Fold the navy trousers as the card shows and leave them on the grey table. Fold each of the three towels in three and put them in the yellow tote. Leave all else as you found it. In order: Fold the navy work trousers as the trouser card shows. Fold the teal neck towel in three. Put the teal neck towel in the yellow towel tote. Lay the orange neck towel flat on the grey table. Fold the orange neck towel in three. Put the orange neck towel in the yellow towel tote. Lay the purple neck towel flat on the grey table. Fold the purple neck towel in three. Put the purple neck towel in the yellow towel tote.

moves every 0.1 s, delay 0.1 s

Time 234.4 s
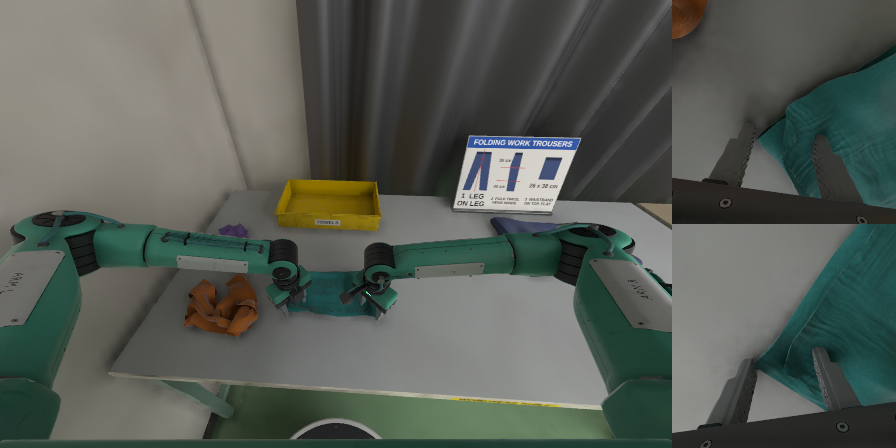C542 R529657331500600500432500573051e618579316 L473657333500600500573500568051e387572315 E500542

hold
hold
L500503499
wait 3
R500502499500500499496 L500503499500500500496
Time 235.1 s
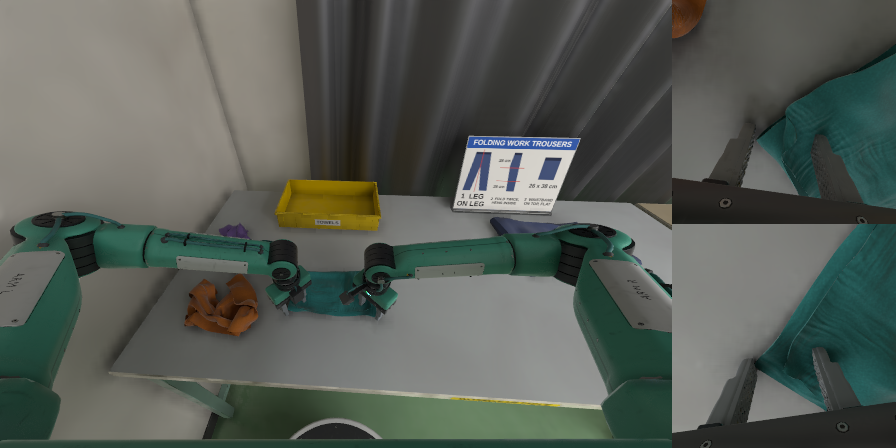C542 R529657331500600501432499573051e618580317 L473657334500600501573499568051e387572316 E500542

R500502500 L500503500
R499502500499500500491 L500503500499500501495
R499503500 L501503500
R500503500499500500495 L501503500499500501494
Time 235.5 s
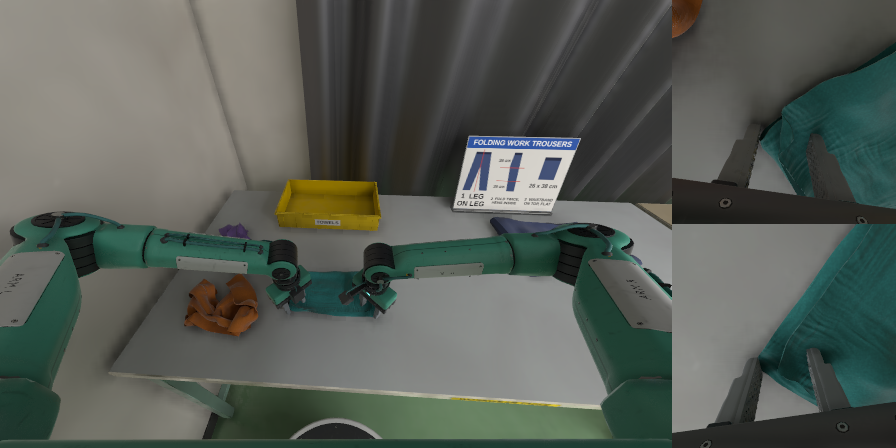C542 R529657331500600501432499573041e618580317 L473657334501600501573499568042e387572316 E500542

R499502501
R500503500500500499495 L500503500499500501496
R499503501 L501503500
R499502501500500499494 L500503500499500501494
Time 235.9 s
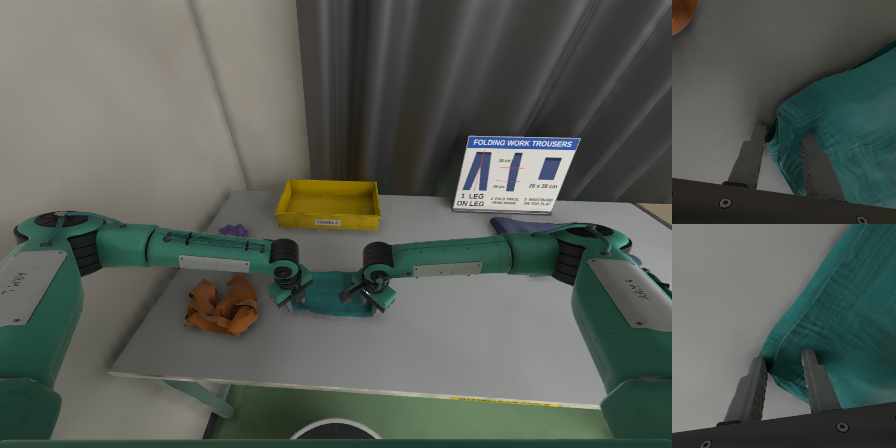C542 R528657332500600501432499573032e617580317 L474657335501600501573499568031e388572316 E500542

L501503500
R500503501499500500495 L500502500500500500495
R499503501 L501503500
R499503501500500500494 L501503500499500501495
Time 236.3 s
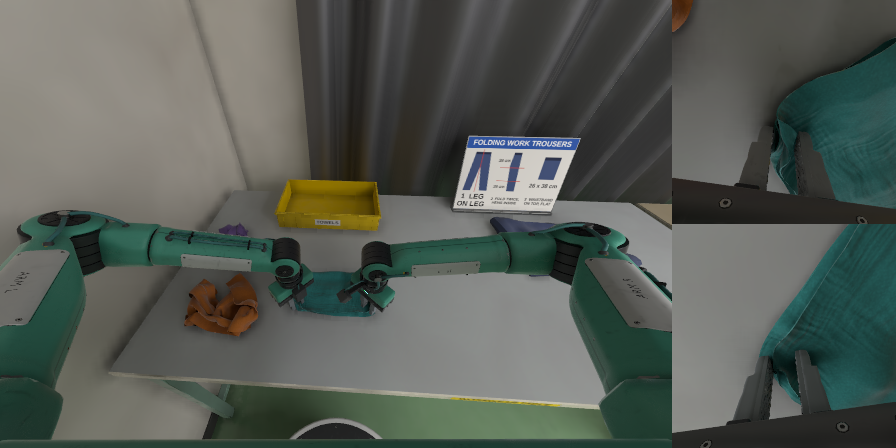C542 R528657332500600500432500573021e616580318 L474657335501600501573499568020e388572316 E500542

R499502501 L501503500499500501500
R499502501500500500495 L500503500500500500495
L501503501500500500500
R499503501500500500497 L501503500499500501496
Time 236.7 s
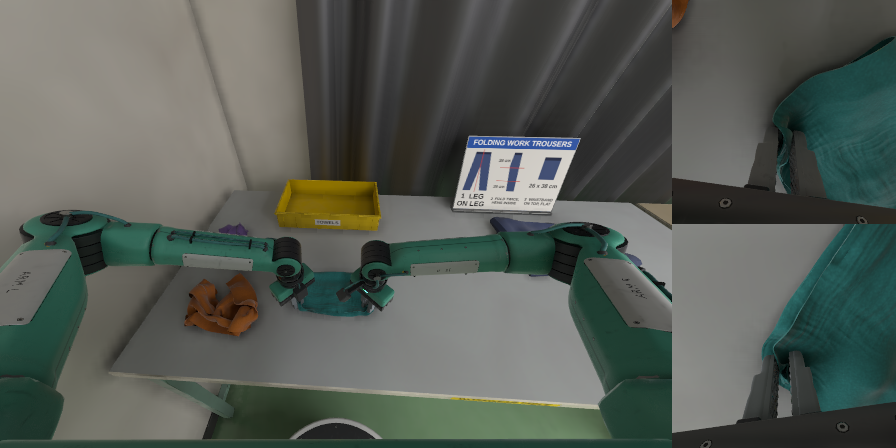C542 R527657333500600500432500573011e616580318 L475657336501600501573499568011e389572317 E500542

R498503502 L501503501
R498502502500500500495 L501503500500500500500
R498502502 L501503500500500500495
L501503500
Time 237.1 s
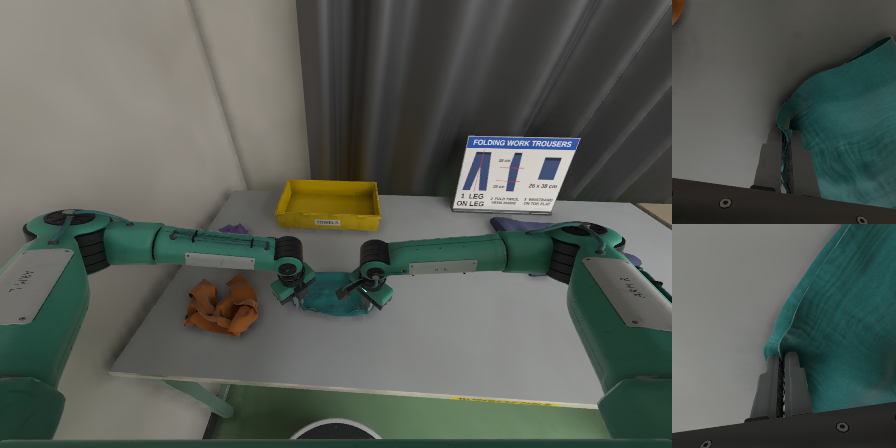C542 R527657333500600500431500573003e615580318 L476657336500600501573499568004e390572318 E500542

hold
hold
R499503500
hold
L500502500
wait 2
R499500501 L500500501
R499497503 L500497502
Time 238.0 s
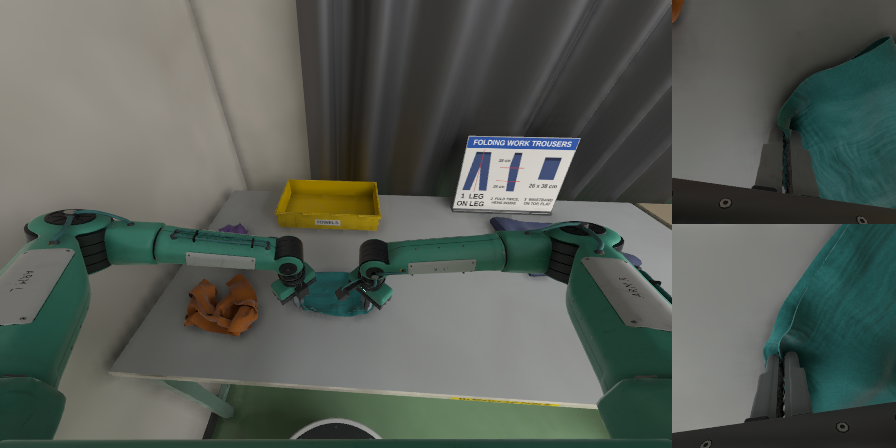C542 R527657333500600500431500573003e615580318 L476657336500600500573500568004e390572318 E500542

R500492504 L500492503
R500486505 L500486504
R500482507 L500481506
R501480510 L500479509
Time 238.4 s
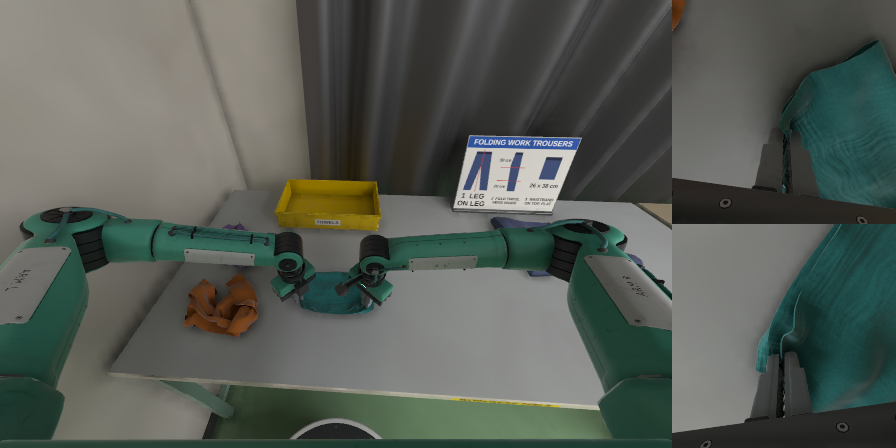C542 R527653335500600500431500573003e615577318 L476653338500600500573500568004e390570317 E500542

R501478514 L500478513
R501478516 L501478516
R501478518 L501478518
R501479519 L501478519
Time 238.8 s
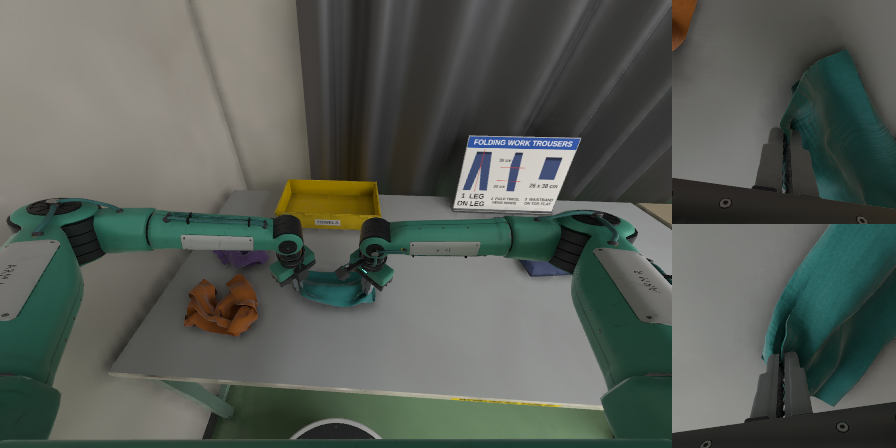C542 R527643342500600500431500573003e615572319 L476644344500600500573500568004e390565318 E500542

R502479519 L501479520
R502479520 L501479520e506489504
R502479519 L501478519e506487504
R501478518 L501478518
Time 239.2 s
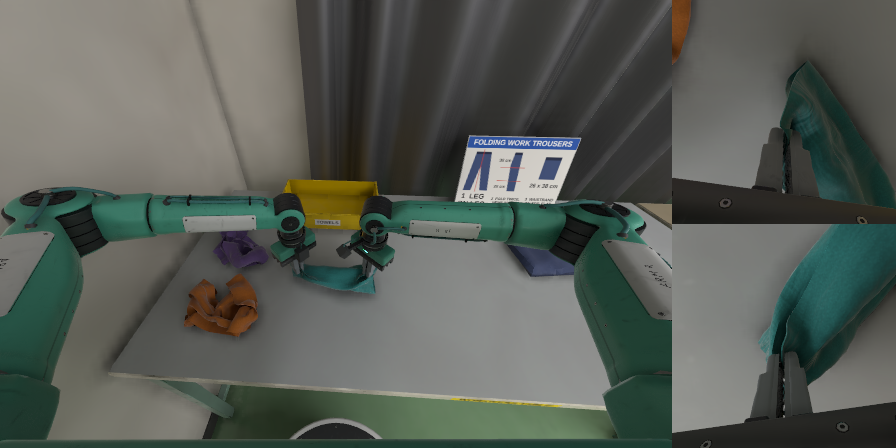C542 R528635350500600500431500573003e614567320 L476635353500600500573500569004e392560319 E500542

R501478516 L501478516
R501477515 L500477515
R501476513 L500475514
R501475513500500499500 L501475513
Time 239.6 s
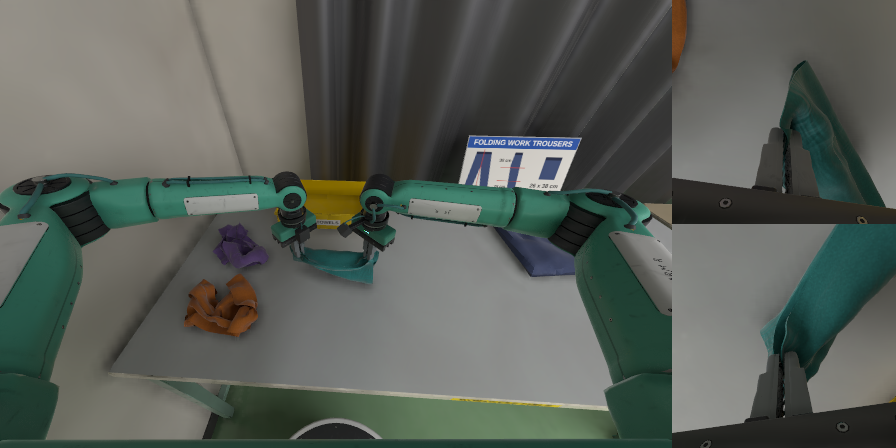C542 R528625358500600500431500573003e613563321 L476625360500600500573500568004e394556320 E500542

R501474512 L500475512
R500475511 L500474512
R501475510 L501475510e506487502
R501476509 L501476509
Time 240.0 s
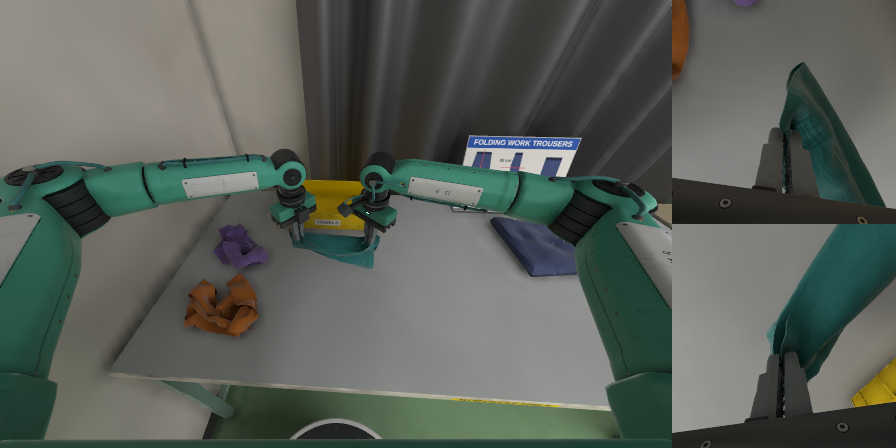C542 R528614363500600500431500573003e611557322 L477614366500600500573500568004e396551321 E500542

R501480507 L500480506
R500485505 L500484504
R500489503 L500489503
R500492502 L500492502
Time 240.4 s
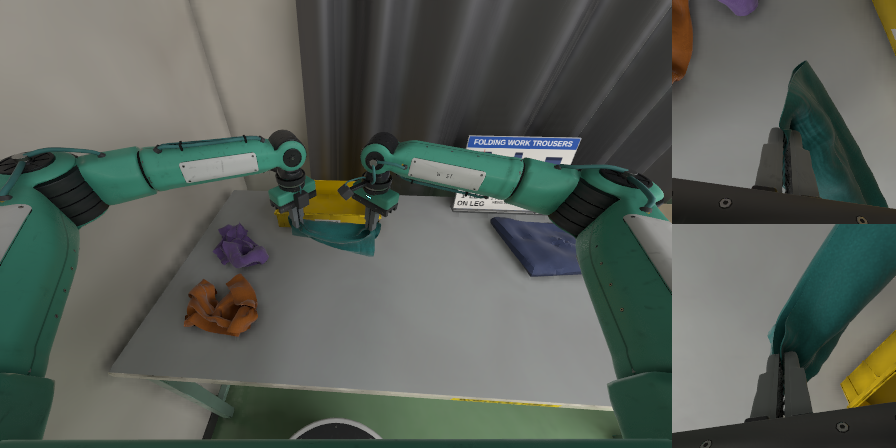C542 R529607366500600500431500573003e610554323 L477606369500600500573500568004e397547321 E500542

hold
hold
hold
hold
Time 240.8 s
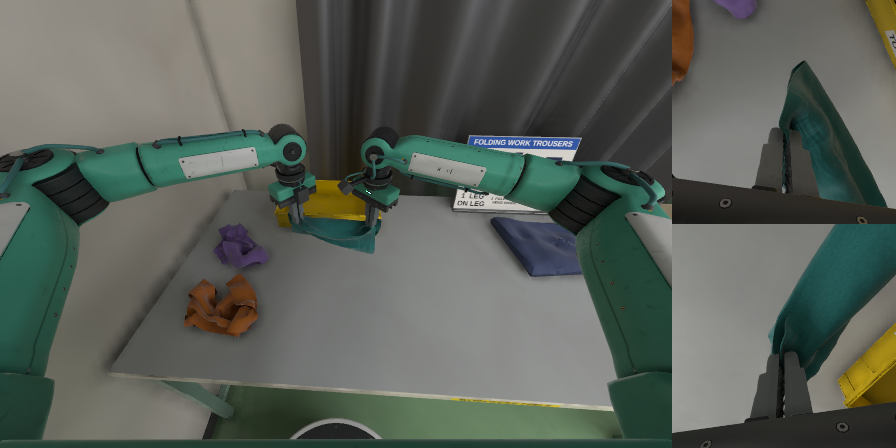C542 R528605367500600500431500573003e610554323 L477605369500600500573500568004e397547321 E500542

hold
hold
hold
hold
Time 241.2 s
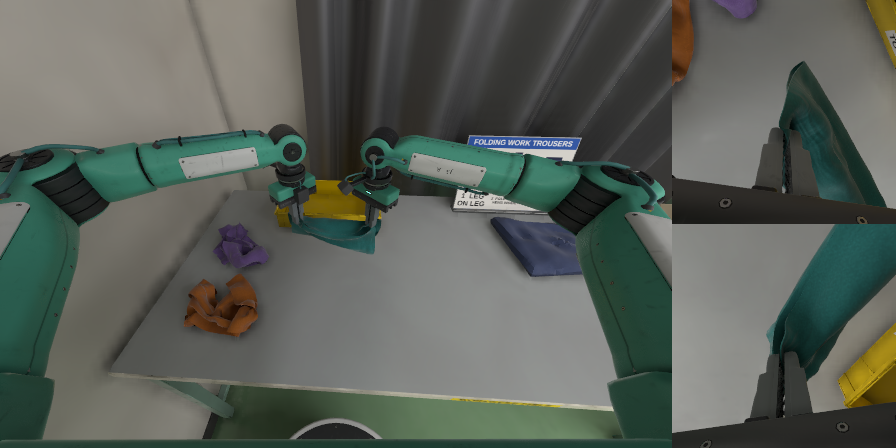C542 R528605367500600500431500573003e610554323 L477605369500600500573500568004e397547321 E500542

R500498499
R499497503 L499497503
R498495509 L498495509
R497492517 L497492517
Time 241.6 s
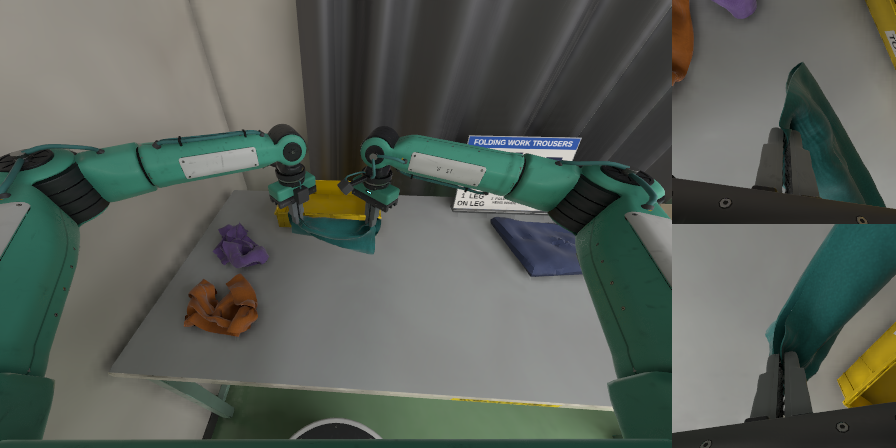C542 R528605369500600500431500573003e608553323 L476604371500600500573500569004e398547321 E500542

R497490525 L496490525
R496491529 L495491529e514498506
R496493530 L495493531e516496506
R496495530 L495495531
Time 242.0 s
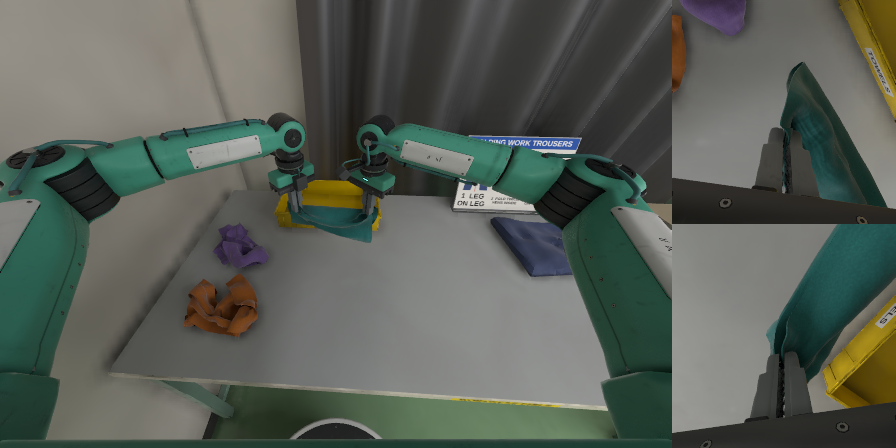C542 R527601379500600499431500573003e601552326 L475602382500600500573500568004e403546323 E500542

R496496531 L495496531
R496497532 L495497532
R496498532 L495498532
R496498530 L496499530
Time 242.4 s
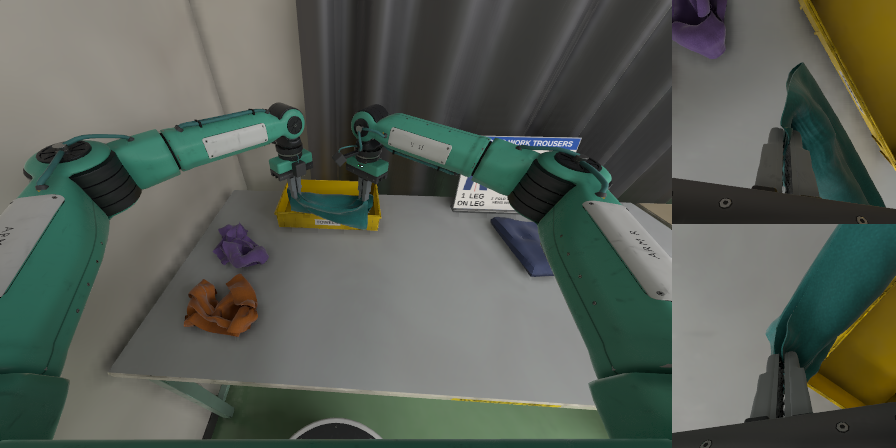C542 R525600395500600499431501573003e590551329 L472600398500600500573500568004e411547327 E500542

R496498528 L496499528
R498498521 L497498521
R499499513 L498498513
hold
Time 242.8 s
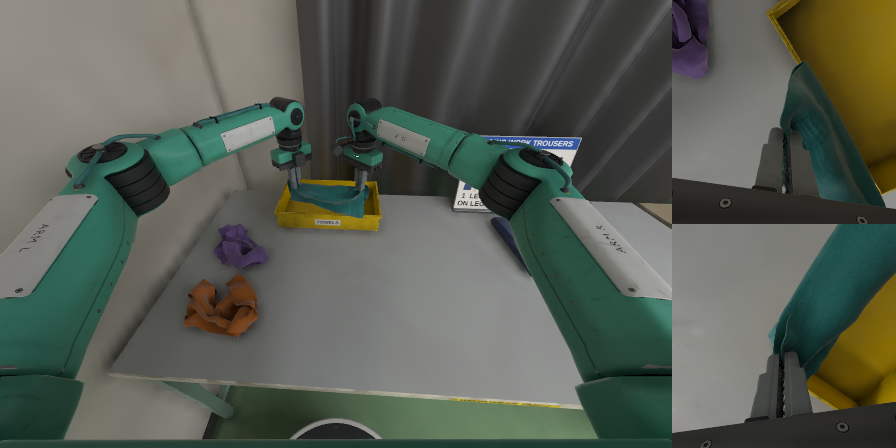C542 R524600404500600500431500573003e580551331 L471600407500600500573500568004e420548329 E500542

R500499500 L500499500
hold
hold
hold
